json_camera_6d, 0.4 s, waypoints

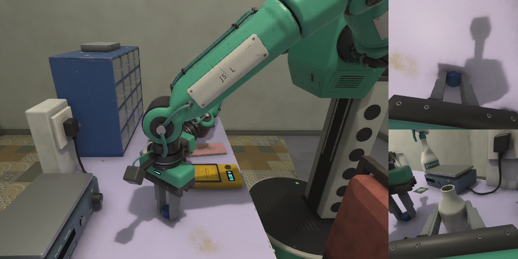R -117 74 602, -67 44 -60, -74 -30 61, 45. L -58 172 489, -2 91 41, -79 -26 55, 27. Camera 375, 3 -91 -41
{"right": {"position": [-0.117, 0.074, 0.602], "rotation": [-0.091, -0.848, -0.523, -0.736, -0.296, 0.608], "gripper": 0.045}, "left": {"position": [-0.058, 0.172, 0.489], "rotation": [-0.609, 0.310, -0.730, -0.793, -0.263, 0.550], "gripper": 0.027}}

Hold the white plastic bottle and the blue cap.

{"right": {"position": [-0.103, 0.031, 0.612], "rotation": [-0.203, -0.849, -0.488, -0.711, -0.215, 0.670], "gripper": 0.035}, "left": {"position": [-0.052, 0.129, 0.480], "rotation": [-0.503, 0.343, -0.793, -0.864, -0.222, 0.453], "gripper": 0.017}}
